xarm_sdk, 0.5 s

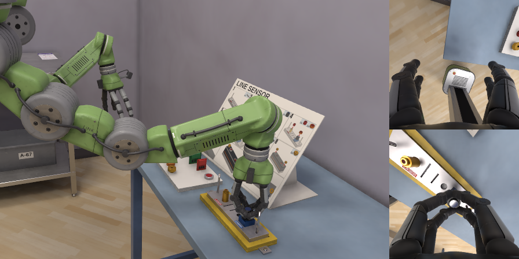R 641 -315 64, 0 0 -100, 79 -61 0, 0, tips 19 -8 145, 18 2 145, -18 8 146, -18 -2 144. L 406 337 107, 19 -10 -98, 28 -95 15, 126, tips 18 74 147, 18 -74 147, -18 -74 147, -18 74 147. Base. Camera 231 -1022 598, 31 87 -38, 95 -31 6
right.set_servo_cartesian([641.4, -314.9, 63.7, -180.0, 0.1, 52.4])
right.set_gripper_position(0)
right.move_thumb(18.8, -8.3, 145.3)
right.move_index(18.4, 2.5, 144.8)
right.move_middle(-18.4, 8.1, 145.6)
right.move_ring(-18.4, -2.4, 144.4)
left.set_servo_cartesian([406.3, 336.5, 106.7, 171.2, -8.8, 17.9])
left.set_gripper_position(850)
left.move_thumb(18.4, 74.0, 146.6)
left.move_index(18.4, -74.1, 146.5)
left.move_middle(-18.4, -74.1, 146.5)
left.move_ring(-18.4, 74.1, 146.5)
base.move(0.0, 0.0, 0.0)

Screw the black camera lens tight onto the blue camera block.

right.set_servo_cartesian([641.6, -313.9, 64.9, -180.0, 0.0, 52.3])
right.set_gripper_position(174)
right.move_thumb(18.8, -17.8, 146.5)
right.move_index(18.4, 22.6, 146.8)
right.move_middle(-18.4, 17.7, 146.8)
right.move_ring(-18.4, -24.5, 147.0)
left.set_servo_cartesian([405.9, 337.1, 106.6, 171.2, -8.7, 18.0])
base.move(0.1, 0.1, 0.0)
